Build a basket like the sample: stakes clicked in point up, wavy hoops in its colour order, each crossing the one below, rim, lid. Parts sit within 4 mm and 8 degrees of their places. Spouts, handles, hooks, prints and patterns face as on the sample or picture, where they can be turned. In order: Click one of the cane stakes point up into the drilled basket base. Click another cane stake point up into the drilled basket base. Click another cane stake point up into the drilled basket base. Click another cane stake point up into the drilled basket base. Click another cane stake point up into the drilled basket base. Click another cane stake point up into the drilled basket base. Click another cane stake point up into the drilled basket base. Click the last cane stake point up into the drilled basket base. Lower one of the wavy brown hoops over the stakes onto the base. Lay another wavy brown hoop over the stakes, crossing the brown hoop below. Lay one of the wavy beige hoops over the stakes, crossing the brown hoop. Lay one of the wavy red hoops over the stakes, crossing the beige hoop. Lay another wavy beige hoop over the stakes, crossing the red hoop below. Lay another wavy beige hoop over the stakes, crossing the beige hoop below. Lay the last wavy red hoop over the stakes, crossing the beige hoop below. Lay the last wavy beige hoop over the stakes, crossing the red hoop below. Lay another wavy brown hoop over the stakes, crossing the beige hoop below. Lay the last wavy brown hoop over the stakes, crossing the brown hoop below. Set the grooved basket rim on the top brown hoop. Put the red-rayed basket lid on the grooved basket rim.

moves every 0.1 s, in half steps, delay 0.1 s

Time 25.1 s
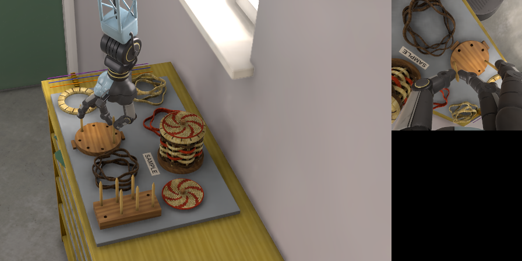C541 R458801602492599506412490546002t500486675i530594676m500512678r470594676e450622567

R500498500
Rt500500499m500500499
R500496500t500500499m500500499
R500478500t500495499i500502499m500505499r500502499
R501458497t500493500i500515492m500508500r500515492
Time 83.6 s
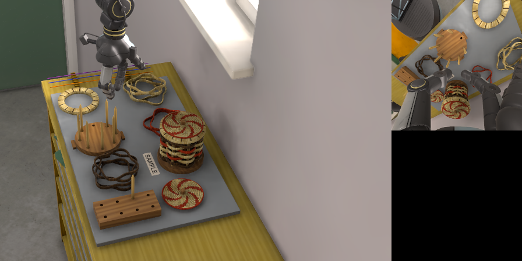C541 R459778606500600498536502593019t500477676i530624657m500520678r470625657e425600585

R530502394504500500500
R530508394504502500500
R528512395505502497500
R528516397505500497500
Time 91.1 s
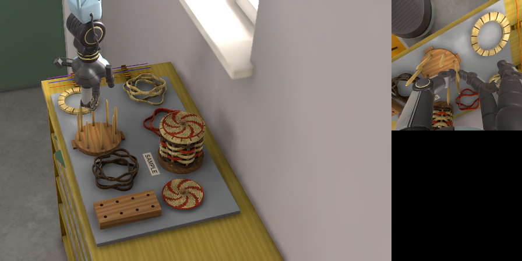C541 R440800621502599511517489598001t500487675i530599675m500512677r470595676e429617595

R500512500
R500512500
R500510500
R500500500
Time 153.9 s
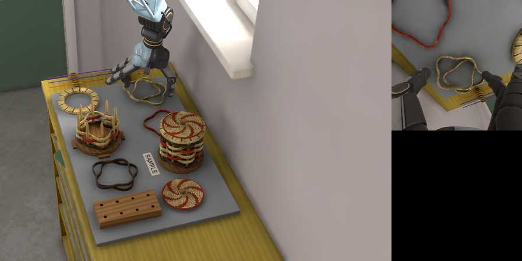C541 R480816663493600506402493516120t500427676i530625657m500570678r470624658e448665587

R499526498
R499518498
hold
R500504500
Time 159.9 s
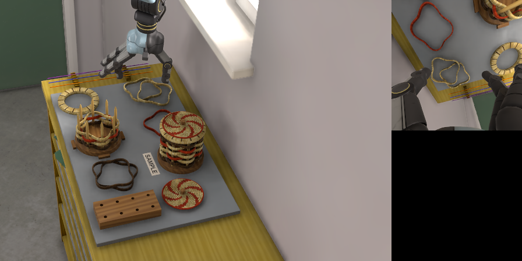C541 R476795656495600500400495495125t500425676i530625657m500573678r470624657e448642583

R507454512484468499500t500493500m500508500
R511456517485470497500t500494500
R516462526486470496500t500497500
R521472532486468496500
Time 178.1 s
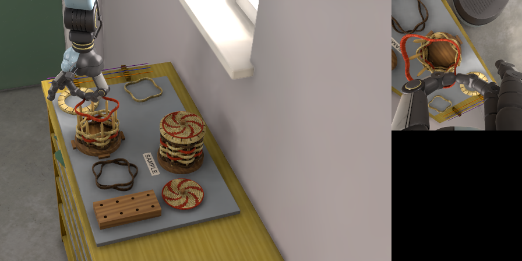C541 R434795619499600500406499533000t500486658i530595676m500507659r470594676e427613594

R502526499
R499528498
R500532500
R500538500
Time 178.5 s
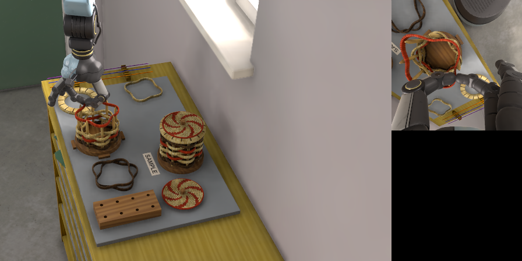C541 R434802618500600500406500533000t500486658i530595676m500507659r470594676e427618598

R500536500t500514491m500481488
R500526500
R499512498
hold
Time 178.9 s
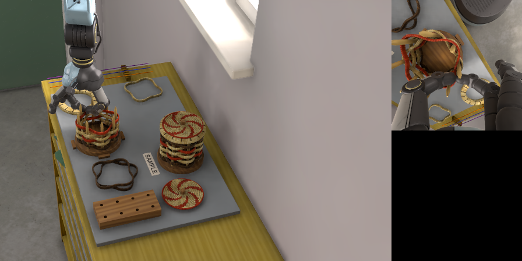C541 R434807618500600500406500533000t500486658i530595676m500507660r470594676e427624601

R500500500
hold
Rt500510493m500485491
Rt500504498m500495498
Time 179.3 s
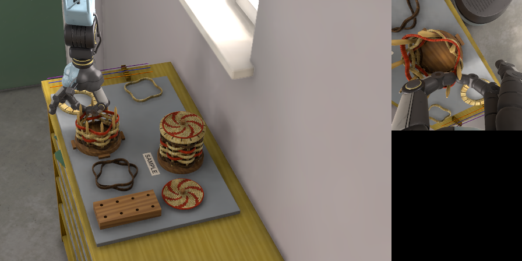C541 R434807619500600500406500533000t500486658i530595676m500507660r470594676e427624601

R500502500t500499500m500500501
Rm500501500
Rt500498500
Rm500501499
R501498497t500496500m500503499
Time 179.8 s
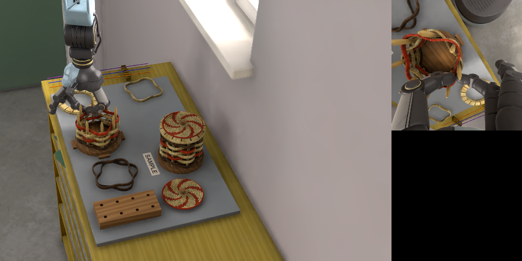C541 R434807619500600500406500533000t500485658i530595676m500508660r470594676e427624601

R501484497500504500500t500493500i500510495m500510500r500510495
R500470500500512500500t500492500i500517491m500511500r500517491
R500464500500524500500t500496500i500520488m500507501r500517490
R500464500501532502500t500500501i500516489r500516489
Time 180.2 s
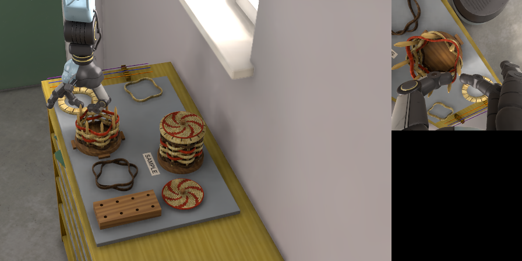C541 R435802618500600500409500542017t500478658i530611668m500518660r470609669e426619599

R501466502501536502500t500502500i500512491r500514489
R504466503500538500500i500509493r500511492
R502468504500538500500r500507495
R502468504501538502500i500502498
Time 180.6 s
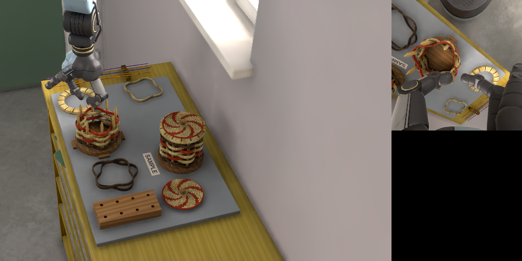C541 R435794619499600501427499568016t500479658i530623659m500519660r470625657e425613596

R504468503501538502500i500502498
R507468505500536500500
R506468508500536500500i500503497r500501499
R507470510500538500500
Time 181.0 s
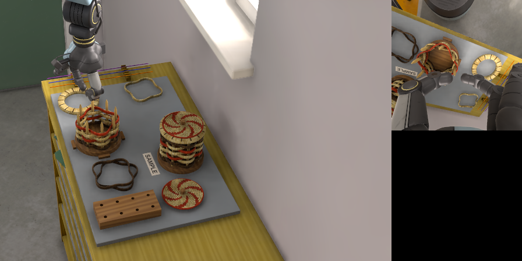C541 R436787621500600502449498586016t500479658i530622659m500519660r470623658e423607594

R512472510501538502500
R515472510501536502500i500504496r500502498
R516474514502536499500
R516478518502536499500
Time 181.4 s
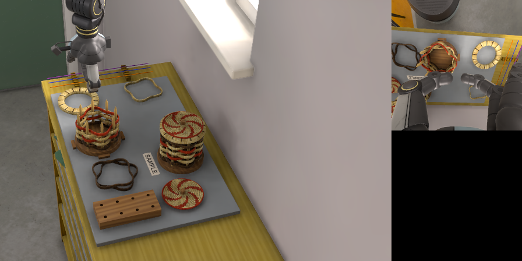C541 R439782623500600503471497596016t500479658i530622659m500519660r470623659e421602592

R520482521500536500500
R522486520500538500500
R522494520501538502500
R522496525503536501500
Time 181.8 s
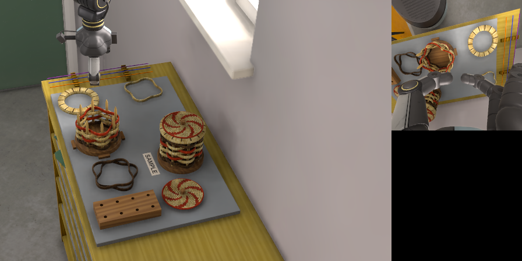C541 R443779627500600503500497600016t500479658i530622659m500519660r470623659e420601593

R523500522502536499500
R523504522502536499500
R523508522500536500500
R523510522500538500500
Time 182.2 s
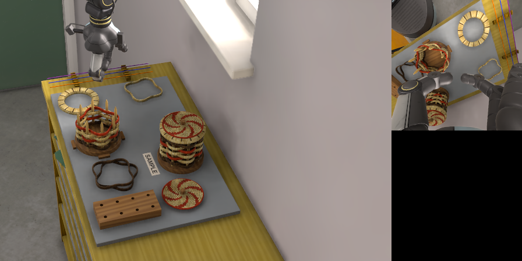C541 R449779632501600504527496596016t500479658i530622659m500519660r470623659e419604596

R522512520502538499500
R522512520501536497500
R520512521501536497500
R520514521502536499500
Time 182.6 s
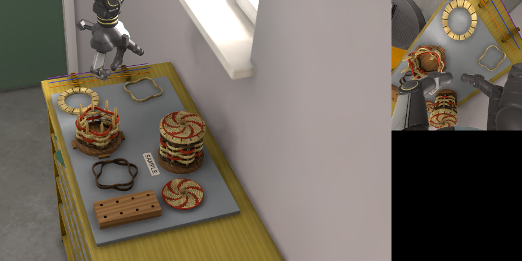C541 R454783637503600504556495583016t500479658i530622659m500519660r470623659e417608601

R522516520502538499500
R521518518502538499500
R517518520501536497500e480528531
R519518519499536498500e476528533
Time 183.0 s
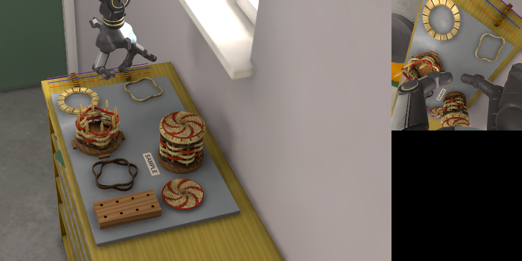C541 R458786641504600504575494566016t500479658i530622659m500519660r470623659e415614606

R517518520500536500500e482530530
R518518518502536499500e486528525
R520520517501538497500e484530526
R518520518501538497500e483532527
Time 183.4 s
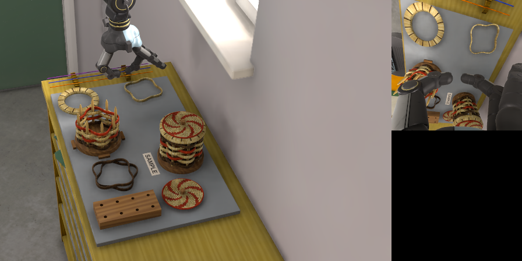C541 R462790645505600503590494543016t500479658i530622659m500519660r470623659e411620612

R516520518501536497500e483534527
R517522516499536498500
R518522518501536497500
R516522518501536497500
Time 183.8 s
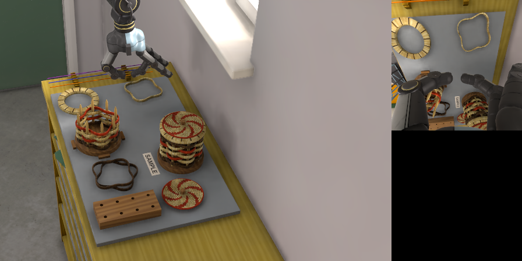C541 R466795649507600501598493516016t500479658i530622659m500519660r470623659e407628618

R517522516501538497500
R517522516500538500500
R517524516500536500500
R517524516501536497500
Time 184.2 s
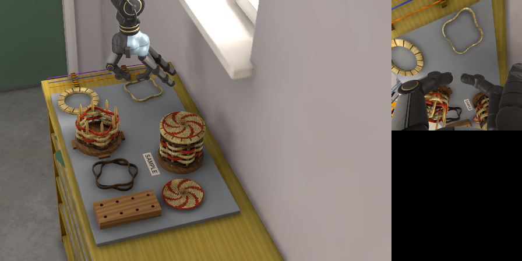C541 R470800653507600499599493488016t500479658i530622659m500519660r470623659e404637623

R516524517501536497500
R516522517499538498500
R516524514499538498500
R515526515499536498500
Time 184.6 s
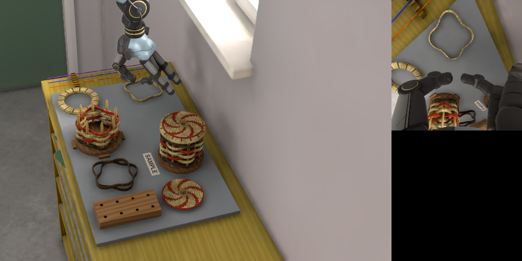C541 R473805656507600496592492461016t500479658i530622659m500519660r470623659e401647627

R515526515501536497500
R516526514501536497500
R514526513499536498500
R513526511499536498500
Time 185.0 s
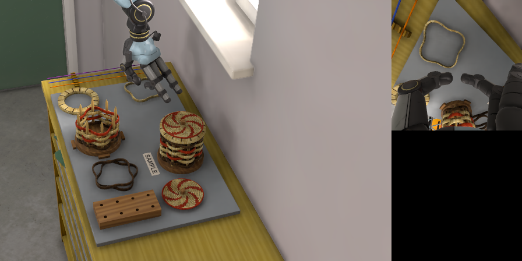C541 R476811659507600494577491437016t500479658i530622659m500519660r470623659e399658629

R510526511499534498500
R508524507500528500500
R505514502502516499500
hold
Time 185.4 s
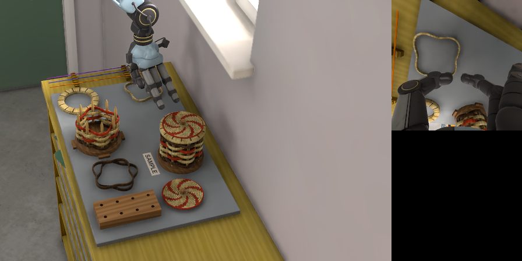C541 R478815661506600492563490423016t500479658i530622659m500519660r470623659e399666629

hold
hold
R500500500
R500500500
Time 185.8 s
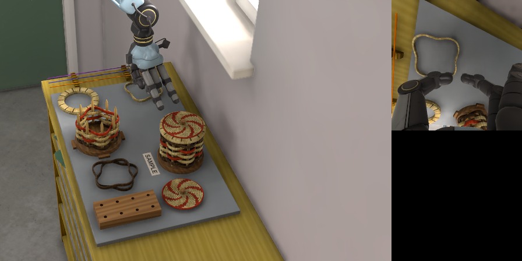C541 R478815661506600493563490423016t500479658i530622659m500519660r470623659e399666629

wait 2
R502520499500498500500
R504538498
R503546496498498501500
R502538499500498500500
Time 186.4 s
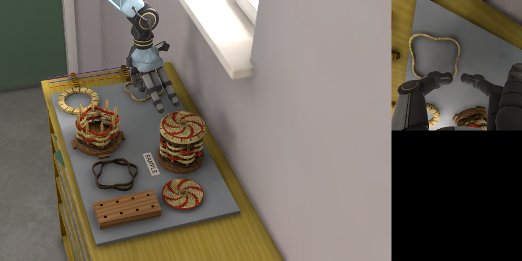C541 R478821661506600492563490423016t500479658i530622659m500519660r470623659e400672629

R498528501
R498518501
R500510500
hold
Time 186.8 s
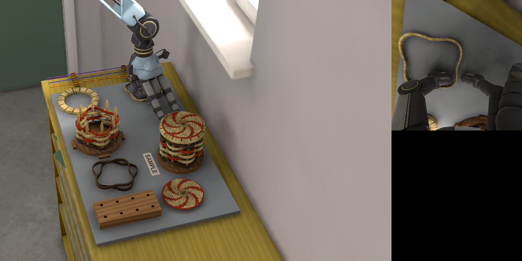C541 R478826661506600493564490424015t500480657i530622659m500519660r470623659e401675628

Rt500499501
Rt500499502
Rt500500502i500503497m500498500r500502498
Rt500503501m500495500
R501502497t500504501m500495500
Ri500503497m500495500
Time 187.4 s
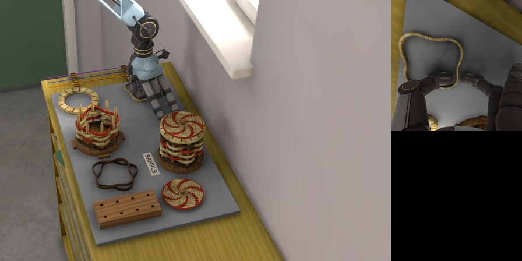C541 R478826661506600493564491424011t500481657i530621660m500516660r470622659e401675628

Rt500504501m500495500
Rm500495500
Rt500504501m500495500
Rt500504500
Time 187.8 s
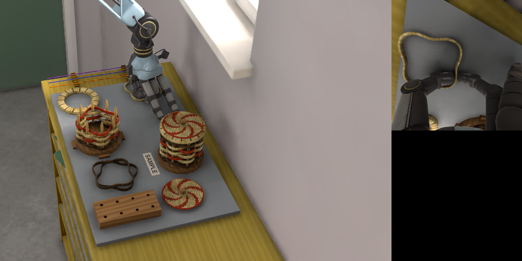C541 R478826661506600493564491424002t500485658i530621661m500510660r470622660e401675628

Rt500499500m500499499
Rt500504497i500502498m500492494r500501499
Rt500508494i500499501m500484489r500497502
Rt500512493i500495504m500480487r500494505
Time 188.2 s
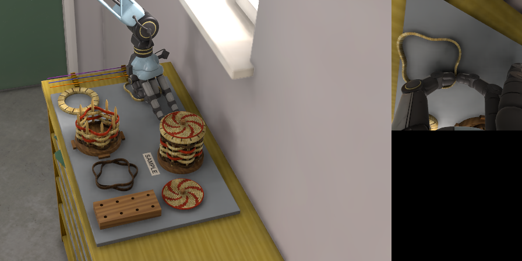C541 R478826661506600493564490424000t500486657i530620661m500508659r470621660e401675628

Ri500493505r500493506
Rt500513493i500492506r500495504
Ri500492505r500495503
R501498497i500492505r500496503
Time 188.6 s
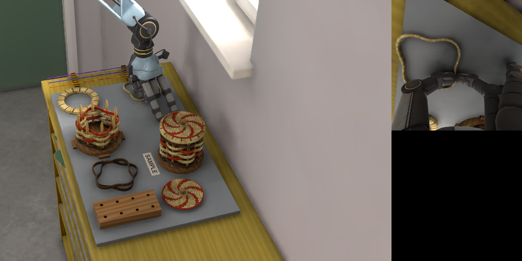C541 R478826661506600493564491424000t500486657i530611668m500507659r470611668e401675628

R501480497e494486505
R499456494500502500500i500494504r500501499e490460507
R491432478501504502500i500494503
R480420458501508502500
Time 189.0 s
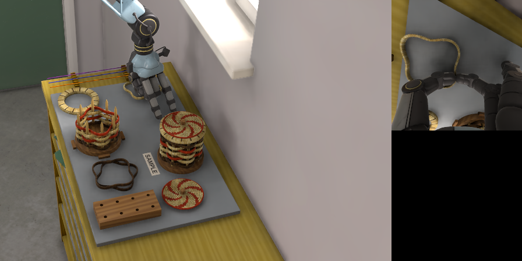C541 R477818659506600493563491423000t500486658i530602673m500507659r470605672e400666629

R471420441501510502500
R464428426501510502500i500497501e484394495
R458438416501508502500i500496502m500481488r500504497
R456446412502510504500
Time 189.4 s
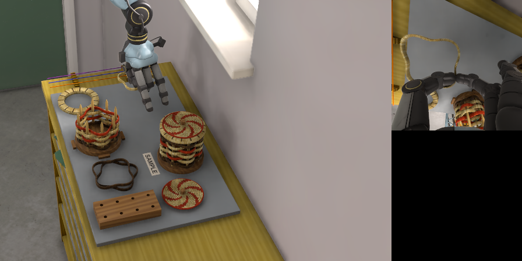C541 R471804646505600495558493419000t500486658i530598675m500507659r470603673e397643628

R457452410502510504500
R455460406501510502500
R453464405501510502500
R452466403500510504500
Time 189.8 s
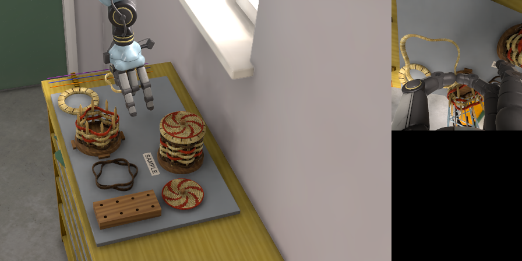C541 R461794627504600497552495415000t500486658i530596676m500507659r470602674e401623619

R453472402500508504500
R453478402501508502500
R453484407501510502500
R457490414502510504500e558460429
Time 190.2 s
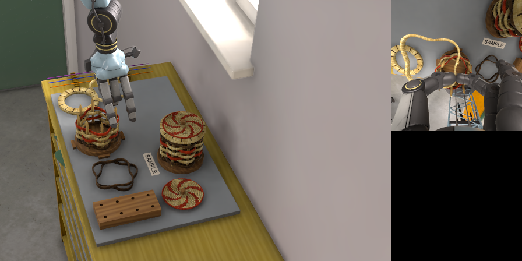C541 R451788606503600498547497412000t500486658i530596676m500507659r470602674e412609605

R467502434502506504500e556480439
R479510457501504502500e549496452
R490510481e529502473
hold
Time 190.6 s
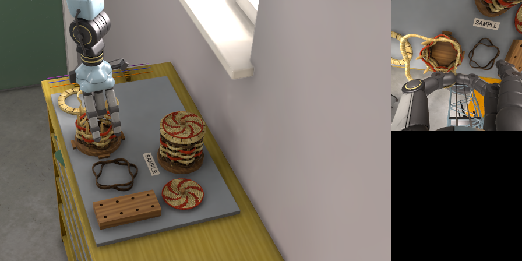C541 R445789594502600499542498409000t500486658i530596676m500507659r470602674e423606594

hold
R500500500
Rt500513491i500499500
hold
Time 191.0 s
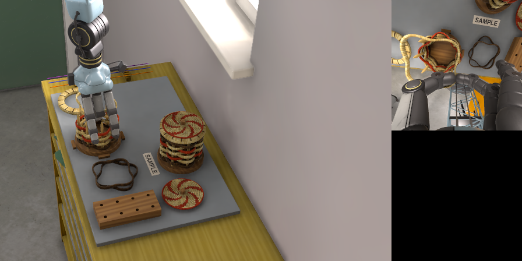C541 R444789594502600499542498409000t500486658i530596676m500507659r470602674e422606594

hold
R499508498501500502500
R501516497
R503520496502500504500
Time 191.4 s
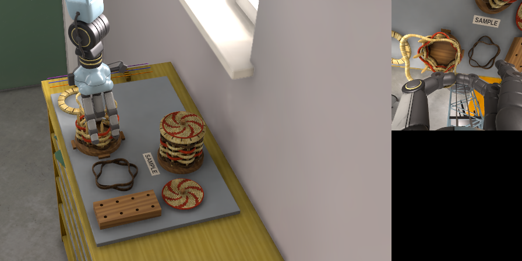C541 R444790593501600499542499409000t500486658i530595676m500507659r470602674e424608593

R501520497
R500518500502500504500m500482489
R502518499
R502522499
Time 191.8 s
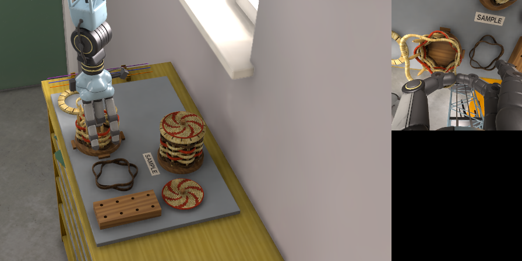C541 R445795593498600500543501409000t500486658i530595676m500507660r470602674e428612592

R499526498
R500528500
R500528500
R500528500
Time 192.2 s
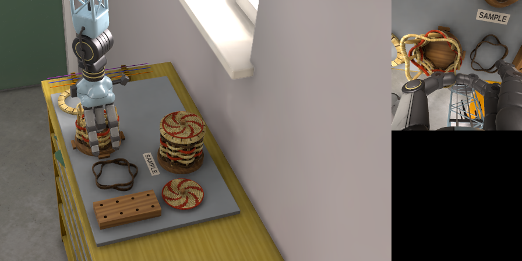C541 R445800593498600500543501409000t500486658i530595676m500507660r470602674e433617590

R500524500
R499514498
R500504500
hold
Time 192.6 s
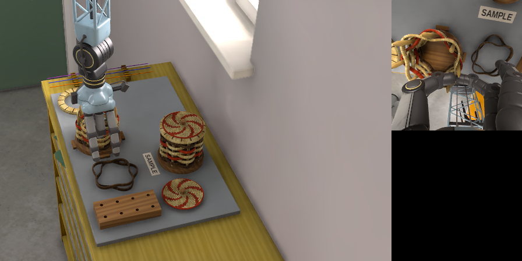C541 R445805593498600500543501409000t500486658i530595676m500507660r470602674e436620588

hold
R500500500t500507495m500491495r500503498
R500502500t500501500m500499500r500501500
Rt500499500m500501500
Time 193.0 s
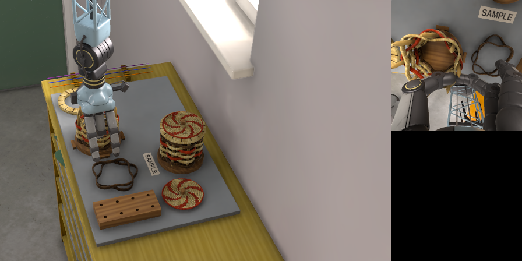C541 R445805593498600500542501409000t500486658i530595676m500507660r470601675e437621588

hold
Rt500498500m500501500
R500498500500498500500i500502499m500501500
R500482500500494500500t500495500i500507497m500507500r500505497
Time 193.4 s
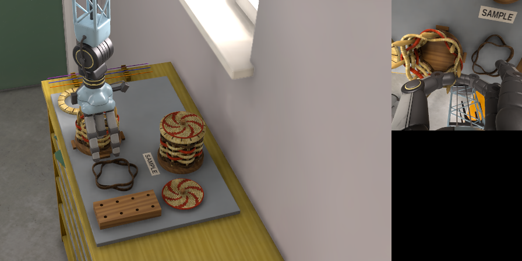C541 R445805593498600500543501410001t500484658i530595676m500509660r470602674e436620588

R499462498501488497500t500491500i500516491m500511500r500513491
R501450497502478495500t500490500i500517490m500512500r500515489
R502448495503468494500t500489500i500516489m500512500r500510493
R505448488505464493500t500489501i500514490m500511500r500511491
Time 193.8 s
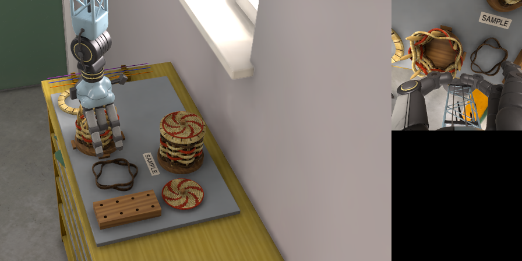C541 R445797593501600501554500416021t500476658i530611667m500520660r470614665e435611583

R508448485506464495500t500488501i500510492m500511500r500508493
R512456476506462495500t500488506i500507495m500511503
R516466469506462495500t500488510i500504497m500511508r500503497
R522484459506464495500t500488514m500510511
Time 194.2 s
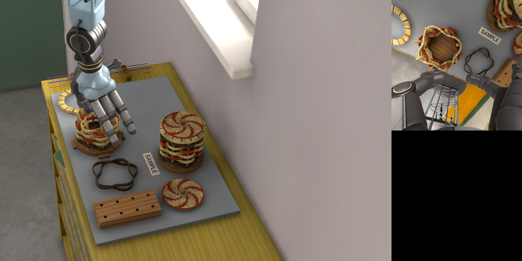C541 R447786589505600506575500434048t500463661i530624658m500534662r470623658e439602567

R528502454507464496500t500488512m500511514r500501499
R526516455509464495500t500489508m500511510
R523524458509464495500t500489504m500511506
R522530459509464495500t500489501m500510502
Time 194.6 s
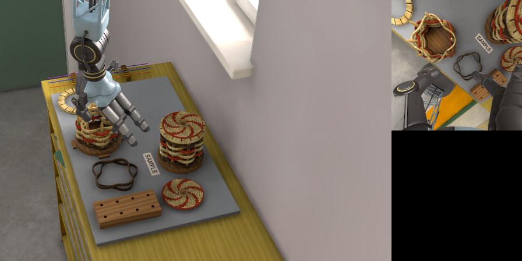C541 R453788578507599513592499461081t500446676i530625657m500550678r470624657e450606547

R521534462510464497500t500489500m500511501
R519538463510464497500t500490499m500511500
R520540465510464497500t500490499m500511499
R519540467509464500500t500490499m500510499
